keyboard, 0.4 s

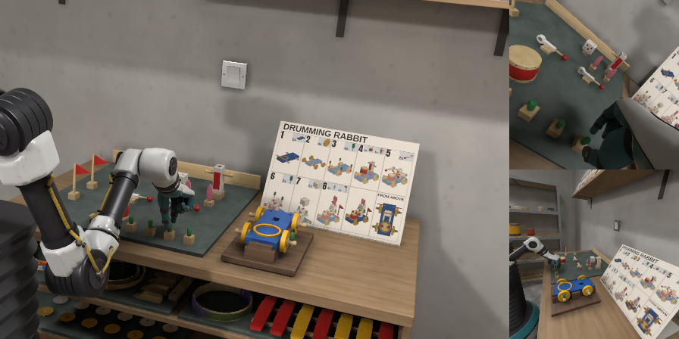R -161 626 1387, 2 100 5, 29 -5 95, 11, tips 15 29 124, 15 65 126, 7 44 75, -10 41 66, -21 39 60. Base. Camera 690, 3 32 95, 100 -9 0

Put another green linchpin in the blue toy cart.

> f7 x1
